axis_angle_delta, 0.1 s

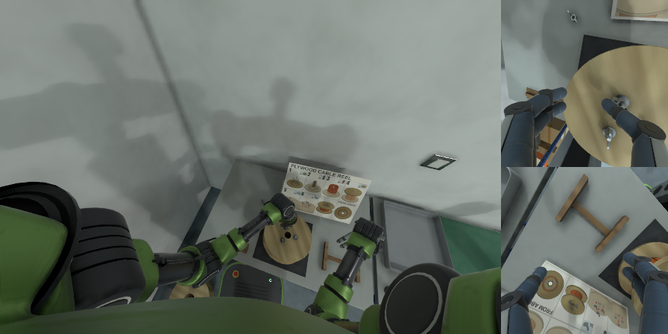R 352 -422 188, 0 0 -100, -56 83 0, 112, tips 0 -65 145, 12 64 147, -12 64 147. L 375 -79 149, 1 28 -96, -6 -96 -28, 50, tips 0 33 145, 12 -34 146, -12 -34 146. Base. Camera 101 10 1033, 55 9 -83, 15 -99 0

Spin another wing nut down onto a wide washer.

right position: 0.0 0.0 0.0; gripper: 11.2; thumb: 0.0 0.0 0.0; index: 0.0 0.0 0.0; middle: 0.0 0.0 0.0
left position: 1.6 -1.0 0.0; rotation: 0.07 -0.73 0.68 0.3; thumb: 0.0 0.0 0.1; index: 0.0 0.0 0.0; middle: 0.0 0.0 0.0
base: 0.0 0.0 0.0
